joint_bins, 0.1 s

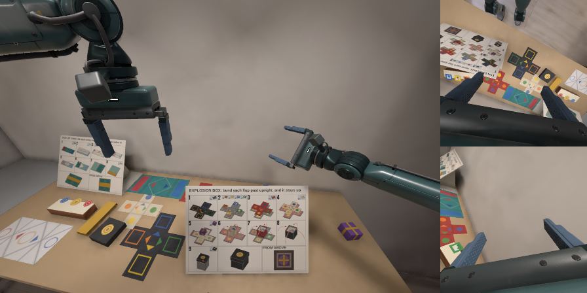R joints 62 73 -68 109 62 -3 -31, 581 -259 1174, 84 54 -10, 41 -50 76, 110. L joints 133 37 -102 101 -54 98 -117, 390 146 1276, 0 0 -100, 0 100 0, 110. Torso joints 480. Base. Camera 120 -6 1433, 86 -6 -50, -6 -100 0

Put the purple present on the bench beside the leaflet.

111 133 141 125 147 107 134 255 128 128 128 127 128 128 128 255 127 128 128 128
